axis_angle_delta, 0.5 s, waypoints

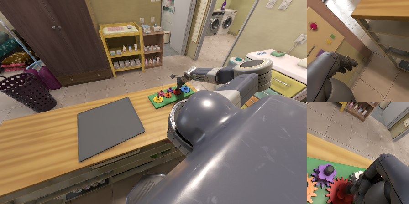R 349 -693 878, 2 -2 -100, 67 -74 2, 0, tips 21 44 81, 18 46 124, 6 43 75, -10 40 66, -22 39 60. L 330 412 874, 0 0 -100, -87 -50 0, 96, tips 15 12 123, 21 -106 124, 4 -106 125, -13 -107 122, -28 -104 102. Base. Head -50 48. Camera 80 -57 1421, 44 -51 -74, -76 -65 0

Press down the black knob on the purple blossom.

right position: 4.3 2.7 1.2; rotation: 0.28 0.30 0.91 3.4; thumb: 0.1 0.1 0.0; index: -0.1 0.3 0.1; middle: 0.0 0.0 0.0; ring: 0.0 0.0 0.0; little: 0.0 -0.1 0.0
left position: 0.2 -0.3 0.1; rotation: 0.83 0.55 -0.08 0.2
base: 0.0 0.0 0.0
